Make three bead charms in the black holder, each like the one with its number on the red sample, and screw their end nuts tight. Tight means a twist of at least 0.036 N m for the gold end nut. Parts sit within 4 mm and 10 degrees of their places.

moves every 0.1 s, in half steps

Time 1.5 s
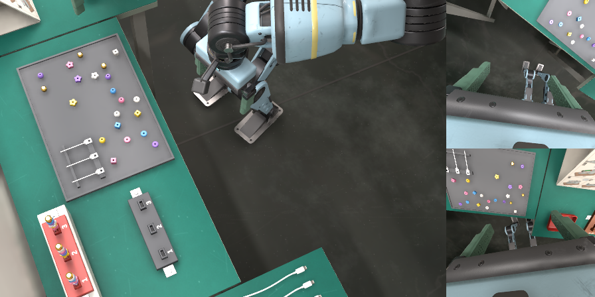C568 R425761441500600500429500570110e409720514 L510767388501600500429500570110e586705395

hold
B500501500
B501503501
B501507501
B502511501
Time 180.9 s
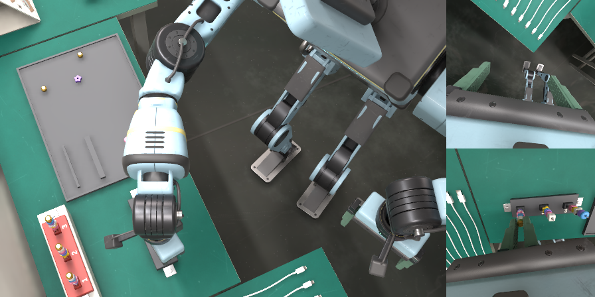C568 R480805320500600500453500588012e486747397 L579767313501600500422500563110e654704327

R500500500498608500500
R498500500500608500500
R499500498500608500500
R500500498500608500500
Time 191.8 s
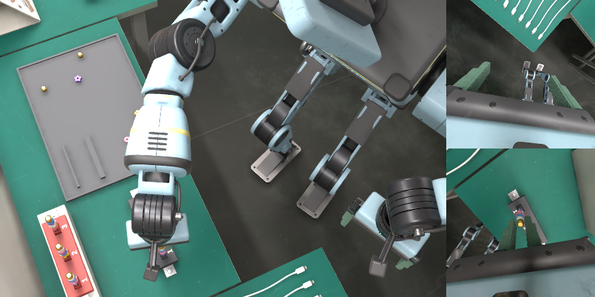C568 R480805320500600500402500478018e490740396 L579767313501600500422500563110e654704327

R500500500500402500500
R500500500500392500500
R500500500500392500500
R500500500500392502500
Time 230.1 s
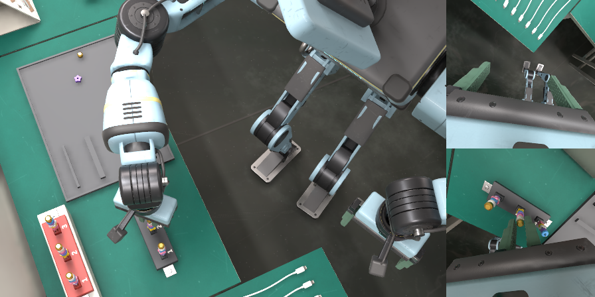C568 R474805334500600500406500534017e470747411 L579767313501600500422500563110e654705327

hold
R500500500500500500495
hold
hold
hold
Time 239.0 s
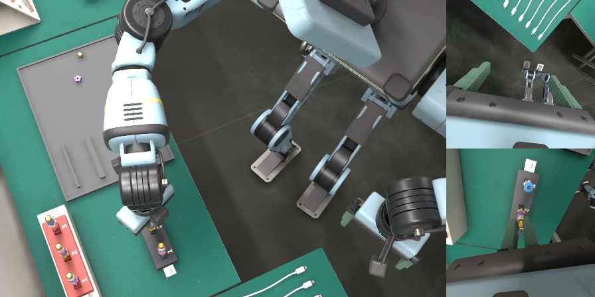C568 R474806334500600500571500571012e471743410 L579767313501600500422500563110e654704327

R500500500500608500500
R500500500500608500500
R500500500500610500500
R500500500500610500500
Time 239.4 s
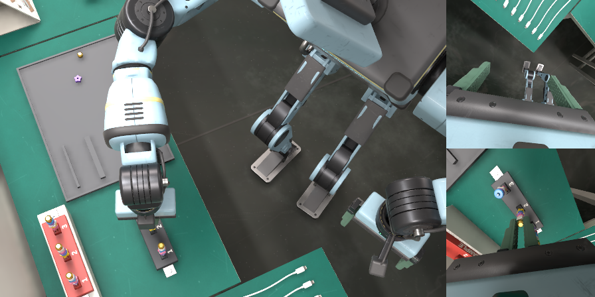C568 R474806334500600500600500496012e472741410 L579767313501600500422500563110e654704327

R500500500500608500500e507486498
R500500500500608500500
R500500500500608500500
R500500500500610500500
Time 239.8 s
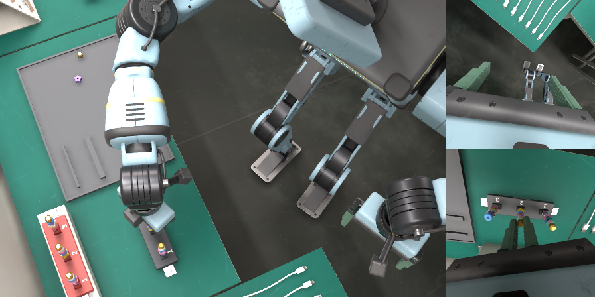C568 R474806334500600500565500424012e473738410 L579767313501600500422500563110e654704327

R500500500500610500500
R500500500500610500500e508484500
R500500500498610500500
R500500500500608500500
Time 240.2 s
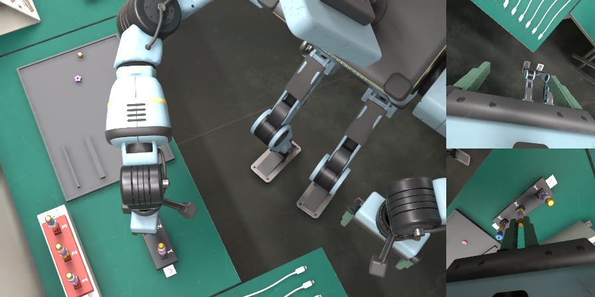C568 R474806334500600500487500401013e474735409 L579767313501600500422500563110e654704327

R500500500500608498500
R500500500500610498500
R500500500500608500500e514482495
R500500500500598500500
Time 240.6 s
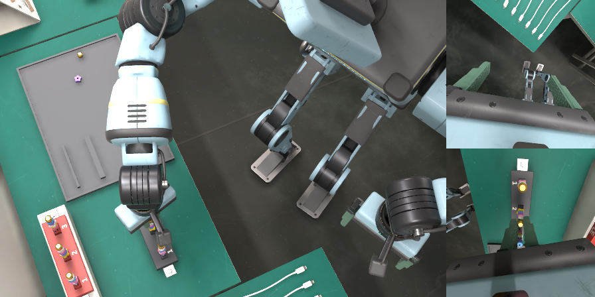C568 R474806334500600500419500442013e476732408 L579767313501600500422500563110e654704327

R500500500500582500500
R500500500500548500500
R498500500500516500500
hold
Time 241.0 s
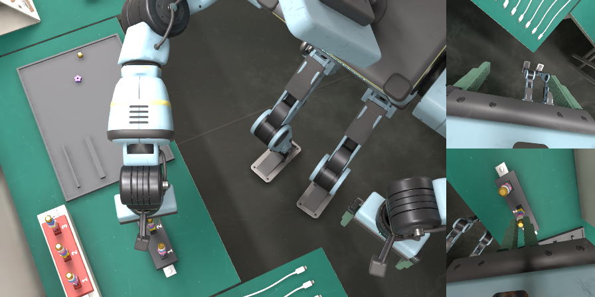C568 R474806334500600500403500477012e477731408 L579767313501600500422500563110e654704327

R500500500
R500500500500500500510
R500500500500500500508
hold
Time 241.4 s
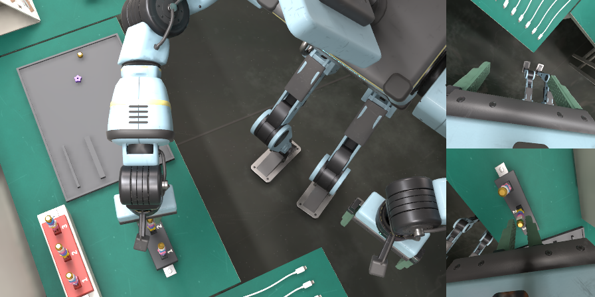C568 R474806334500600500403500478021e477731408 L579767313501600500422500563110e654704327

hold
R500496502
R500480502
R496464509500496500500
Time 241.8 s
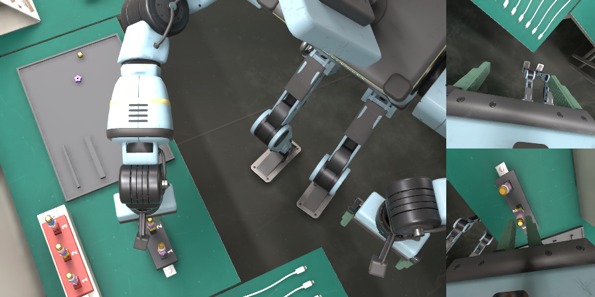C568 R474805334500600500403500477020e477730408 L579767313501600500422500563110e654705327

R483468537500480500500
R469480569500462500500
R458494586500442500500
R457504592500428500500e435500589
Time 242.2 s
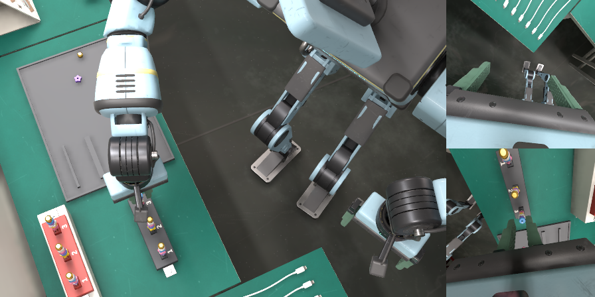C568 R468799347500600500413500451020e469724421 L579767313500600500422500563110e654705327

R459510593500416500500e436514593
R459514593502408500500e445520591
R457516590502404500500e456520588
R460516587502402500500e462524587
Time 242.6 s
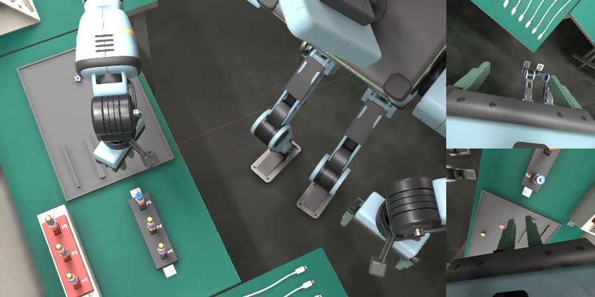C568 R458802367500600500463500407020e456728442 L579767313501600500422500563110e654705327

R462516586502400500500e464538588
R463516584502400500500
R461516581500400500500
R462514577500400500500
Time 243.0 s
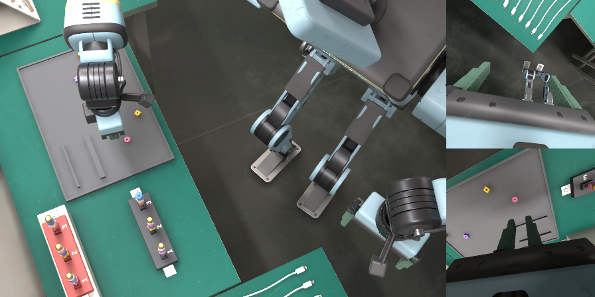C568 R450805386500600499538500407020e450735461 L579767313500600500422500563110e654705327

R464514580502400500500
R464514580502400500500
R464516580500402500500
R461516581500404500500
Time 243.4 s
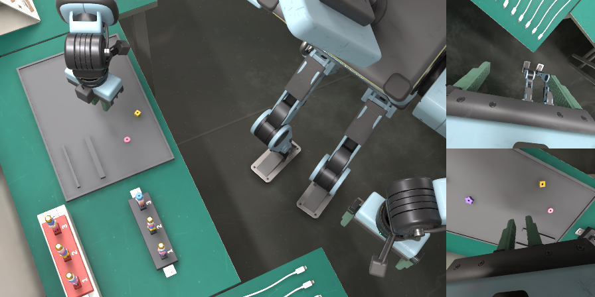C568 R443808401500600500587500450020e449742479 L579767313500600500422500563110e654705327

R461516583502406500500
R463516582502408500500
R461516585500412500500
R460518589500416500500
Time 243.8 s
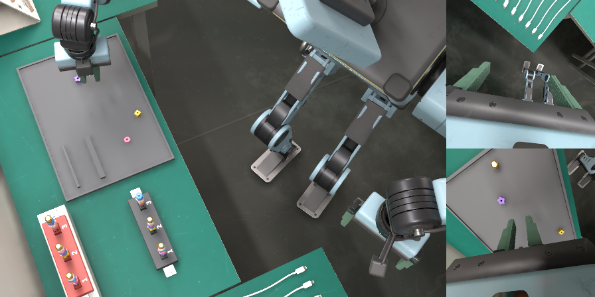C568 R434812422500600500596500527020e453749496 L579767313500600500422500563110e654705327

R460522589502424500500
R461526583502434500500
R469528567500454500500
R478526546500476502500
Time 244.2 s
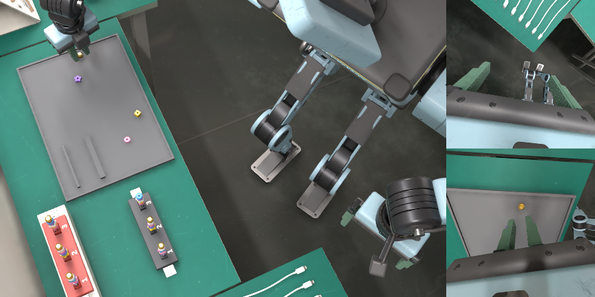C568 R426818440500600500573500568020e458755509 L579767313501600500422500563110e654705327

R489516526502490500500
R496506509
R498500500500500500500
R500500498
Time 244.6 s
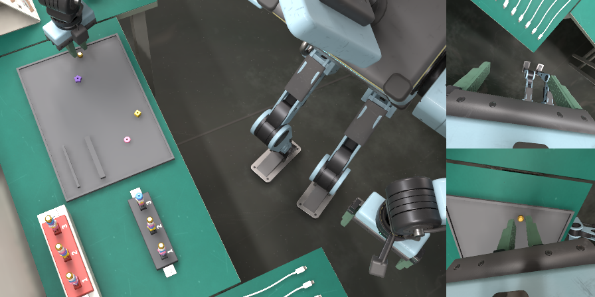C568 R424820443500600500570500572020e459756511 L579767313501600500422500563110e654704327

hold
hold
R500510500
R500520500
R500522500
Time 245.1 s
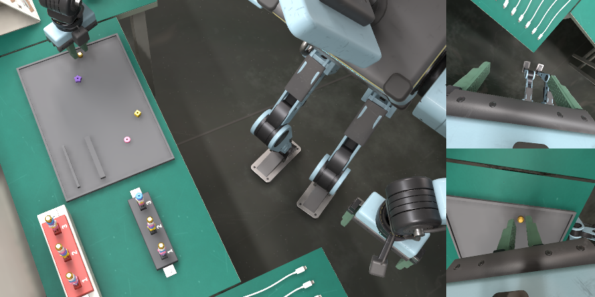C568 R424822443500600500570500572020e459756511 L579767313501600500422500563110e654704327

R500520500
R500514500
R500506500500500500493
R500502500
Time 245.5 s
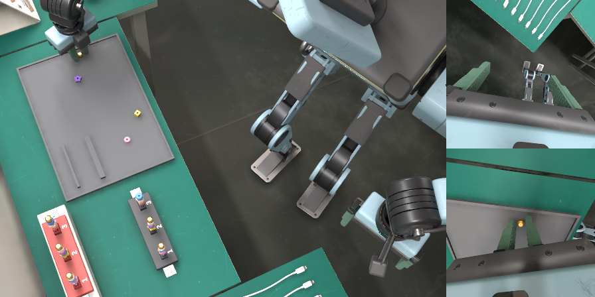C568 R424825443500600500570500571014e459757510 L579767313501600500422500563110e654704327

R500502500500500500495
hold
R500496500500500500495
R500480498
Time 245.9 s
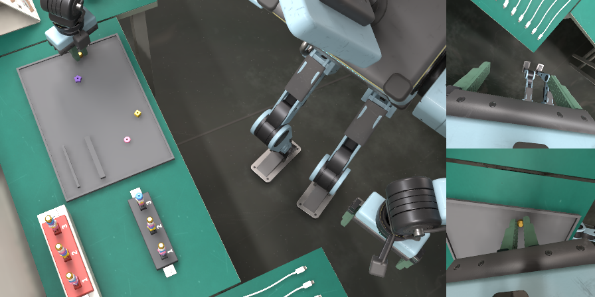C568 R424825443500600500570500572012e459757510 L579767313501600500422500563110e654704327

R504460491500496500500
R517452465500482500500
R528454435500466500500e479476460
R537466416500452500500e471468441 Le500496502
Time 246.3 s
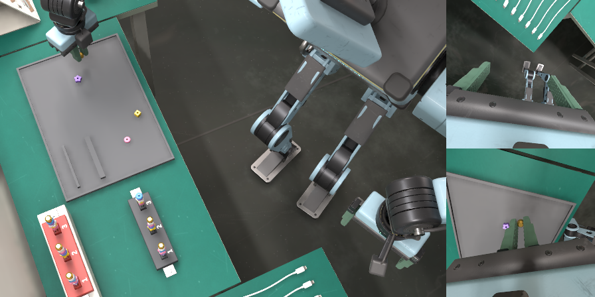C568 R428815436500600500560500580012e457754506 L579767313501600500422500563110e654704327

R541478407500442500500e471468433
R542482405500436500500e473468425
R542480405500430500500
R542482405500426500500
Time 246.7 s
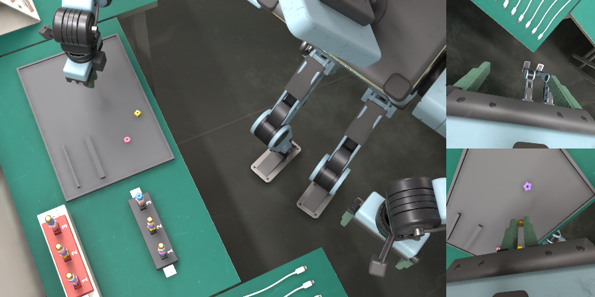C568 R435811417500600500522500598012e451747490 L579767313501600500422500563110e654704327

R544484406500422500500
R544482406500420500500
R542480405498420500500e496478408
R542482405498420500500
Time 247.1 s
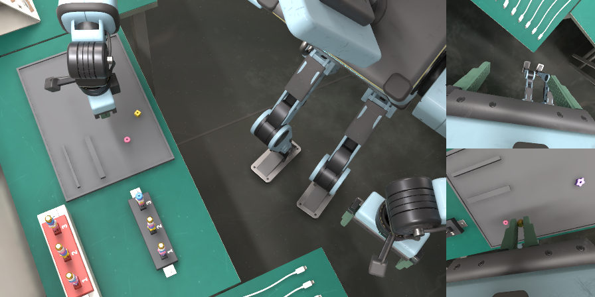C568 R445807397500600500462500593012e448742470 L579767313501600500422501563110e654704327

R544482406500422500500
R544482406500424500500
R542482405500428500500
R541482407500434500500e524488409
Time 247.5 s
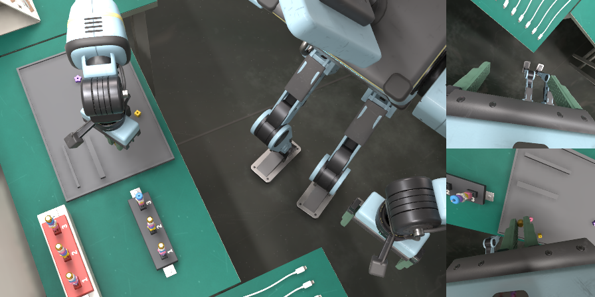C568 R454803376500600500417500556012e451740449 L579767313501600500422501563110e654704327

R541484407498440500500
R541490407498450500500
R539498415500460502500
R531500433500478502500
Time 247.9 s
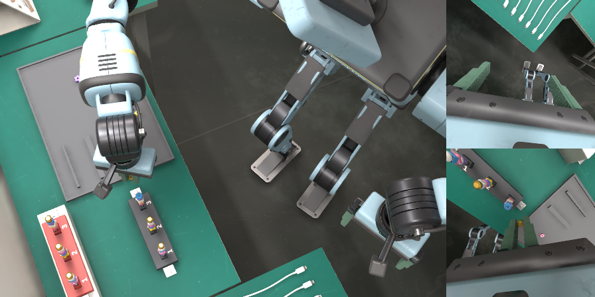C568 R464800353500600501401500513012e458740429 L579767313501600500422501563110e654704327

R522504454
R510502476498498500500
hold
hold
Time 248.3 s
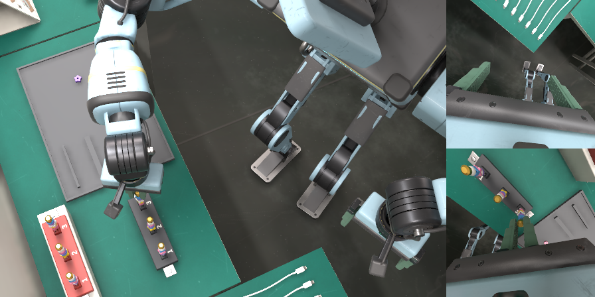C568 R467801346500600500400500510012e461741423 L579767313501600500422500563110e654704327

hold
R501508502
R501514506
R499514506
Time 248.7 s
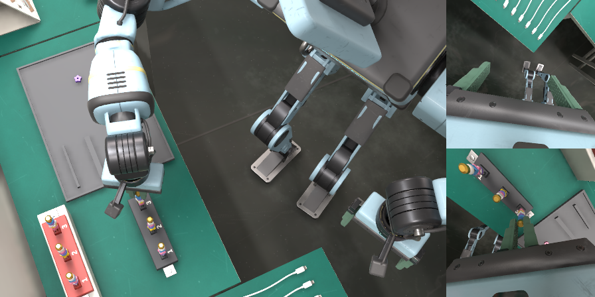C568 R467802347500600500400500510012e461742423 L579767313501600500422500563110e654704327

R500510502
R500512500
R500514498
hold
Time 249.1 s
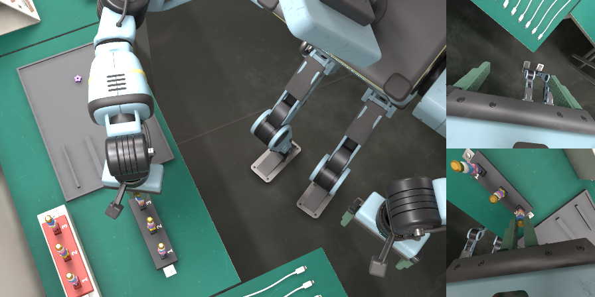C568 R467805347500600500400500510012e461743423 L579767313501600500422500563110e654704327

R500504500
hold
hold
R500504500500544500500e502492500
R500504500500588500500
